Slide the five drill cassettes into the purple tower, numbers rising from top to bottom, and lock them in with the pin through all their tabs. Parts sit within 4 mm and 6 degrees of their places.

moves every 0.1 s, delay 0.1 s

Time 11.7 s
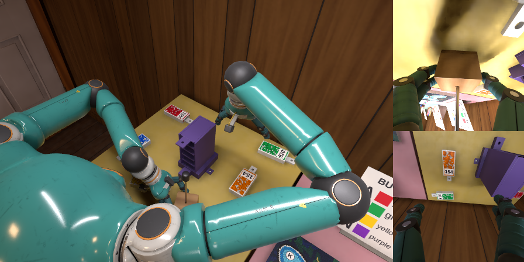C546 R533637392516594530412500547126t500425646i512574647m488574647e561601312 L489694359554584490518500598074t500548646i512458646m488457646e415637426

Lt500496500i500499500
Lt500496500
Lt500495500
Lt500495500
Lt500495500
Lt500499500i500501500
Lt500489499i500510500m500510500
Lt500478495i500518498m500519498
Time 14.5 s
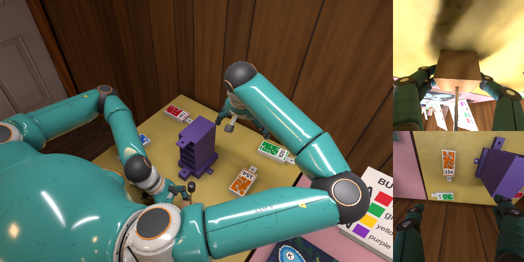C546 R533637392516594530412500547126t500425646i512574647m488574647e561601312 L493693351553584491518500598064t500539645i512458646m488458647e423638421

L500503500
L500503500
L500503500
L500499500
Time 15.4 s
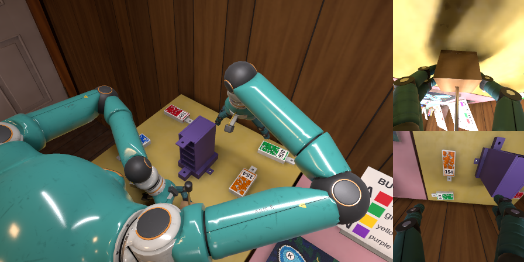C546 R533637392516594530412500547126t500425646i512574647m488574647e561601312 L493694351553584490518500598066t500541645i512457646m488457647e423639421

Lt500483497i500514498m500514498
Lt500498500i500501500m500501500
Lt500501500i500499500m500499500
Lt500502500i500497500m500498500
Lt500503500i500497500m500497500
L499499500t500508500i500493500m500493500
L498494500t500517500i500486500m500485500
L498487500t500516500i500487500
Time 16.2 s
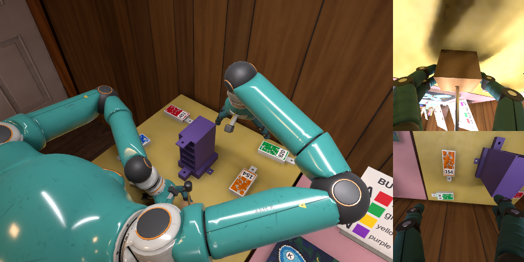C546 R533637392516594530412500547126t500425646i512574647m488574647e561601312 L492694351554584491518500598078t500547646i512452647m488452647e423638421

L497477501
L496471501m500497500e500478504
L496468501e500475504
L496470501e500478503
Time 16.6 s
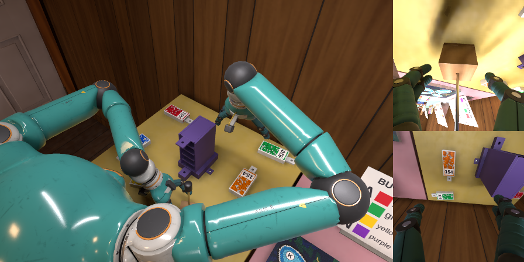C546 R533637392516594530412500547126t500425646i512574647m488574647e561601312 L491685351554584490518500598101t500560646i512441647m488441647e423633422

L497476501e499483502
L498484500e500489501
L499492500
hold
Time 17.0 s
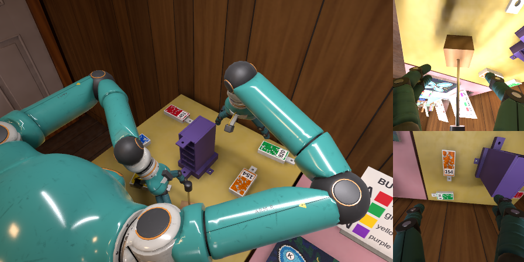C546 R533637392516594530412500547126t500425646i512574647m488574647e561601312 L490674351554584490518500598102t500560646i512441647m488441647e423625423

hold
hold
R503503502499497501500t500504500i500496500m500496500 L496497505500500501500
R506506505497492501500t500512500i500488500m500488500 L491494511501500502500
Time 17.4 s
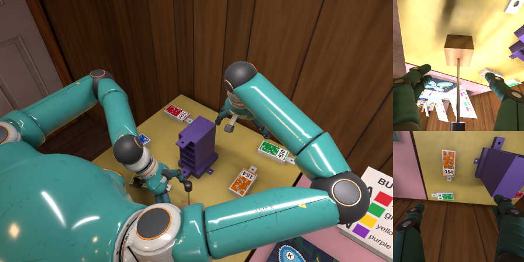C546 R533637392516594530412500547126t500425646i512574647m488574647e561601312 L490674351553584490518500598102t500560646i512441647m488441647e423625423

R512511511495484502500 L483489521501500504500
R518517518493477503500t500510499i500490499m500490499 L476484529501500505500e467481517
R523522523491472502500t500507500i500489500m500489500 L471480535501500506500e458477519
R526524525489469501500t500506500i500489500m500489500 L469479537501500507500e454477517
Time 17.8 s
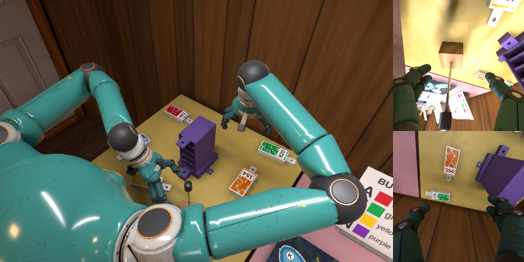C546 R537642396506596526404499526106t500437646i512561647m488561647e562605314 L483669359549587491518500598102t500560646i512441647m488441647e414620428

R527527526488468500500t500506500i500488500m500488500 L468479538501500507500
R527529527489468499500t500506500i500489500m500489500 L468478539502500507500
R527533527490468497500t500507500i500495500m500495500 L467479539502500507500
R527535527490468496500t500508500i500496500m500496500 L467479539501500507500
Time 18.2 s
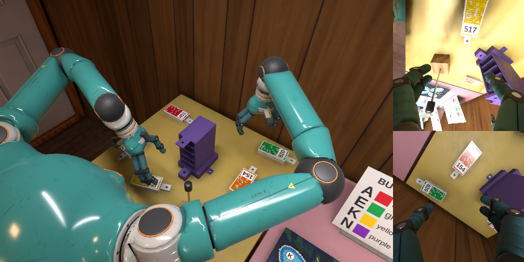C546 R548653407497599510402499480085t500445646i512547647m488547647e559611328 L469660376541591493518500598102t500560646i512441647m488441647e393611434

R525536526490469494500t500509500 L467481540501500507500
R524537525492470493500t500504500i500493500m500493500 L467483540501500507500
R522539523493472493500t500499500i500499500m500499500 L467485540501500508500
R520539520494474493500t500502500 L467486541502500508500e458489491
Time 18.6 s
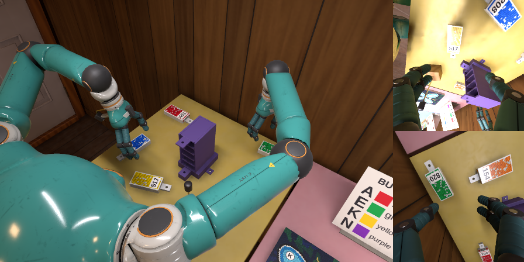C546 R560671419503600495424499435070t500454646i512541647m488541647e548620350 L452651395531595494518500598102t500560646i512441647m488441647e366606433

R515535516496479494500t500510499i500493499m500493499 L466487541502500507500
R510529511498485495500t500502500i500501500m500501500 L466488540502500507500
R506521507499490496500t500499500 L467490540501500507500
R504512504499494497500t500497500 L468490539501500507500
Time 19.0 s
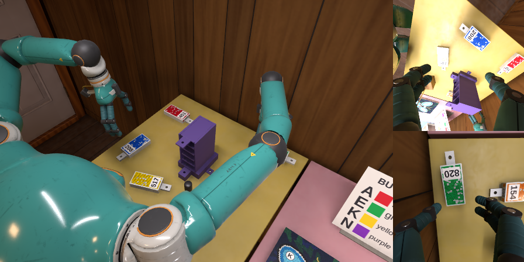C546 R566684424512599491443499418062t500459645i512539646m488539646e542625357 L439646410522597496518500598102t500560646i512441647m488441647e353603429

R502506502 L471490535502500507500
L476492529502500506500
L484494520501500504500
L491496512501500503500
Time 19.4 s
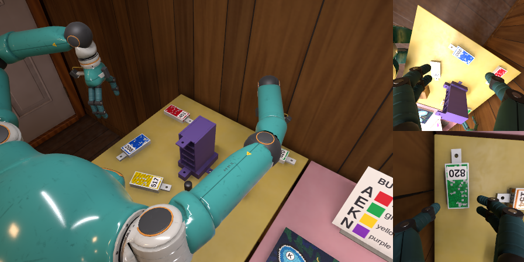C546 R567688425515598490447500415069t500456646i512542647m488542647e540626358 L426642425513599497518500598102t500560646i512441647m488441647e345602425

L496498505
L499499502
hold
hold
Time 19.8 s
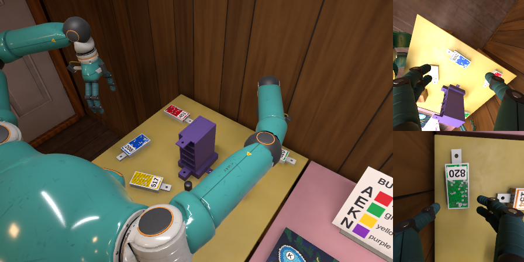C546 R567688425515598491447500415069t500456645i512542647m488543647e540626358 L423641429511599498518500598102t500560646i512441647m488441647e344602425

R500504500
R500508501
R500513501
R500516501
R500517500501501500500
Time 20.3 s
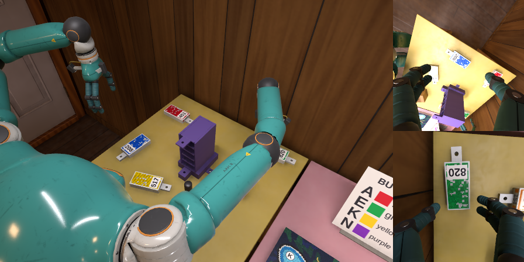C546 R567692426515598490447500415069t500456645i512543647m488543647e539629359 L423641429511599498518500598102t500560646i512441647m488441647e344602425

R500516500
R501514500
R500511500
R500506500
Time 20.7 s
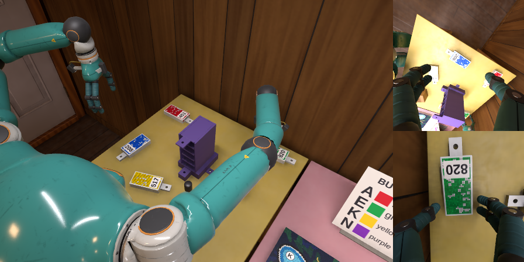C546 R567698426514599491446500416069t500456645i512543647m488543647e538632359 L423641429511599498518500598102t500560646i512441647m488441647e344602425

R500504500
hold
hold
hold
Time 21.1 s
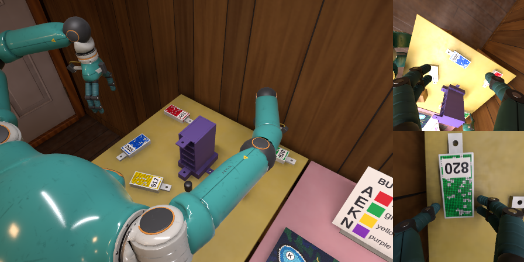C546 R567700426515599491446500416069t500456645i512543647m488543647e538633359 L423641429511599498518500598102t500560646i512441647m488441647e344602425

Rt500505500i500495500m500495500
hold
Rt500505500i500495500m500495500
Rt500505500i500495500m500495500
Rt500505500i500495500m500495500
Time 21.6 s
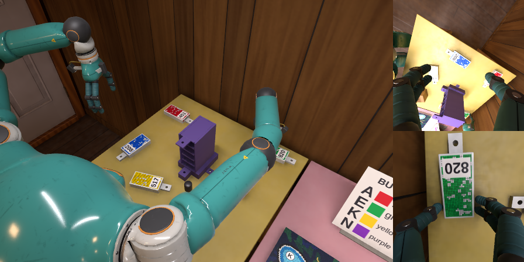C546 R567700426515599491446500416061t500461646i512538647m488538647e538633359 L423641429511599498518500598102t500560646i512441647m488441647e344602425

Rt500505500i500495500m500495500
Rt500505500i500495500m500495500
Rt500505499i500496499m500496499
Rt500516496i500488497m500488497
Rt500527492i500480495m500480495
Rt500529490i500478494m500478494
Rt500529490i500477494m500477494
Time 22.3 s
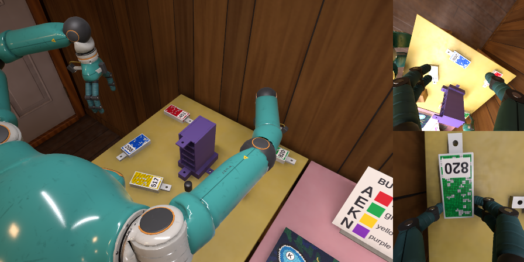C546 R567700426515599491446500416050t500466645i512533646m488533646e538633359 L423641429511599498518500598102t500560646i512441647m488441647e344602425

hold
hold
R500495500
R499490500
R495485502e502489500
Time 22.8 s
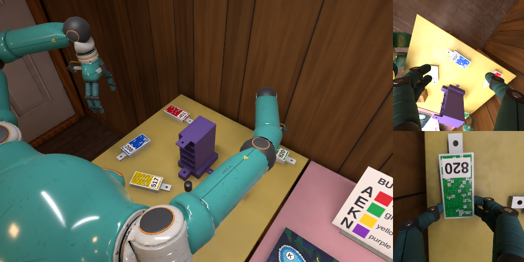C546 R567698426515599491446500416050t500467645i512533646m488533646e539632359 L423641429511599498518500598102t500560646i512441647m488441647e344602425

R489483504e501488502
R477482509500501500500e498489504
R465485512499502500500
R457489515500502500500
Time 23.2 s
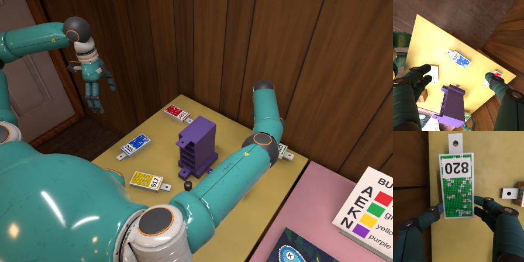C546 R560692428515599491446500416050t500467645i512533646m488533646e538628361 L423641429510599498518500598102t500560646i512441647m488441647e344602425

R454494516500503500500
R455501516
R458505515500502501500
R466510511500502501500
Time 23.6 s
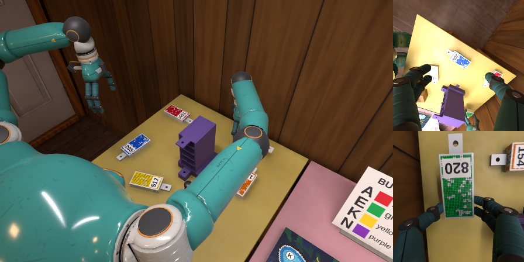C546 R541690435514598490443500418050t500467645i512533646m488533646e531628366 L423641429511599498518500598102t500560646i512441647m488441647e344602425

R476513508500502500500
R485513505
R492510503
R497505502
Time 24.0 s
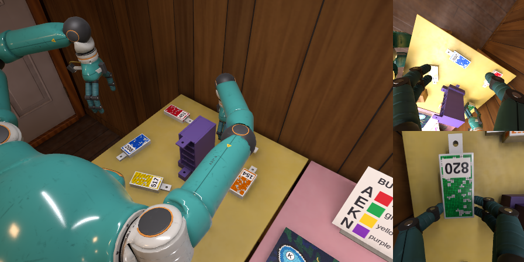C546 R532694437514598490441500419050t500467645i512533646m488533646e526631369 L423641429511599498518500598102t500560646i512441647m488441647e344602425

hold
hold
hold
R500501500
R500503500
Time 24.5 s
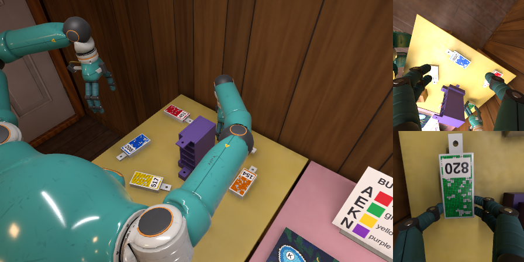C546 R531696438514599490441500419050t500467645i512533646m488533646e525631369 L423641429511599498518500598102t500560646i512441647m488441647e344602425

R500504500
R500504500
R500504500
R500504500
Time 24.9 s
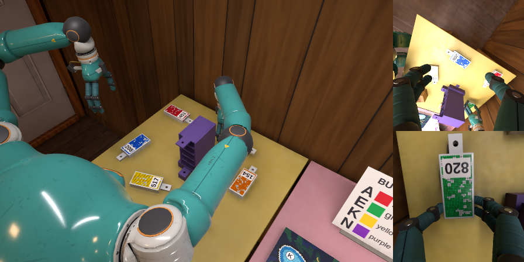C546 R531698438514599490441500419050t500467645i512533646m488533646e525632369 L423641429511599498518500598102t500560646i512441647m488441647e344602425

R499504500
R499505500
R500505500
R500505500
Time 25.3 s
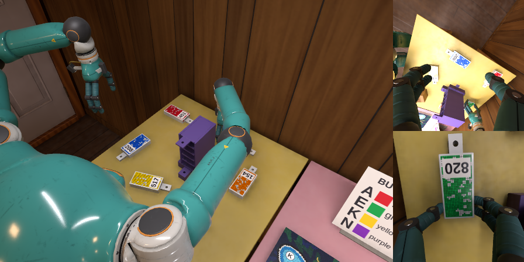C546 R531700438514599490441500419050t500467645i512533646m488533646e524634370 L423641429511599498518500598102t500560646i512441647m488441647e344602425

R500503500
R500500500
hold
hold
hold
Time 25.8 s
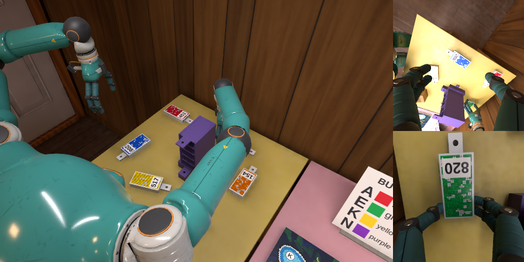C546 R531700438514599490441500419050t500467645i512533646m488533646e524634370 L423641429511599498518500598102t500560646i512441647m488441647e344602425

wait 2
Rt500519495i500484497m500485497
Rt500505500i500496500m500496500
Rt500499500i500501500m500501500
Rt500498500i500502500m500502500
Rt500497500i500503500m500503500
Rt500495500i500505500m500505500
Rt500486500i500513500m500513500
Rt500485500i500515500m500515500
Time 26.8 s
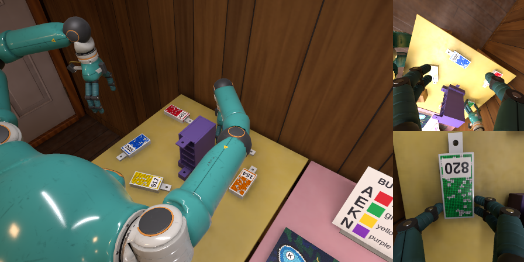C546 R531700438514599490441500419058t500462645i512537647m488537647e524634370 L423641429511599498518500598102t500560646i512441647m488441647e344602425

Ri500511500
hold
hold
Rt500499500
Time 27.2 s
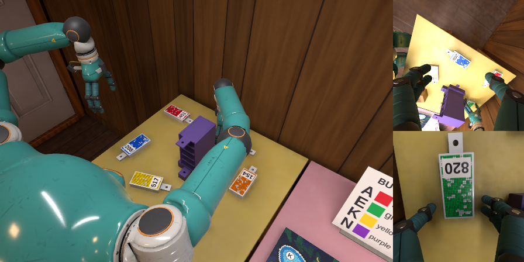C546 R531700438514599490441500419087t500448645i512551647m488552647e524634370 L423641429511599498518500598102t500560646i512441647m488441647e344602425

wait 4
R500494500
R501488499
R504481497502500503500
R508477493505500507500
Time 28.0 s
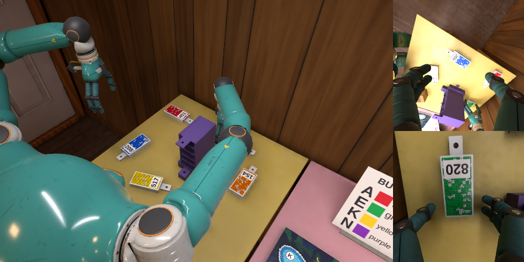C546 R531697438513599490441500419087t500447645i512551647m488552647e527632368 L423641429511599498518500598102t500560646i512441647m488441647e344602425

R518478486510500513500
R526484479513500519500
R530491477514500520500
R526495480513500518500
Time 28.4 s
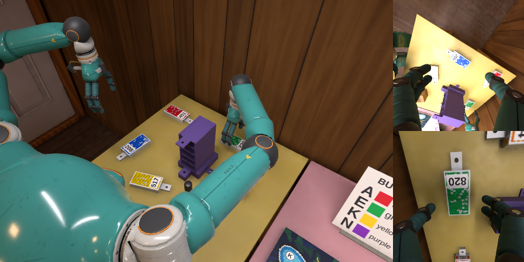C546 R539688432492600506441500419087t500447645i512551647m488552647e547632351 L423641429511599498518500598102t500560646i512441647m488441647e344602425

R517498486510500513500
R510499493506500508500
R504500497503500504500
hold
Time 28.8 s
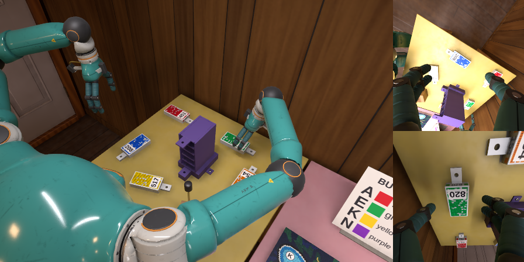C546 R545687427477596518441501419087t500447645i512551647m488552647e552634342 L423641429511599498518500598102t500560646i512441647m488441647e344602425

hold
hold
R501504500t500506500i500495500m500495500
R501508500
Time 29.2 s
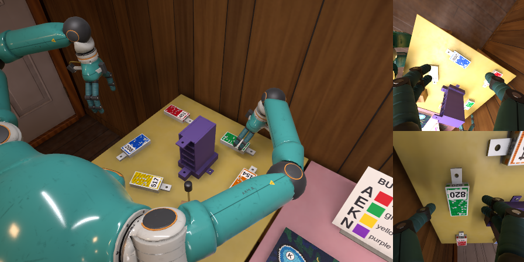C546 R546687427476595519441501419087t500447645i512551647m488552647e553634341 L423641429511599498518500598102t500560646i512441647m488441647e344602425

R501514501m500495500
R501517501i500495500m500495500
R501518501500500501500i500495500m500495500
R501517500t500501500i500495500m500495500e498504501
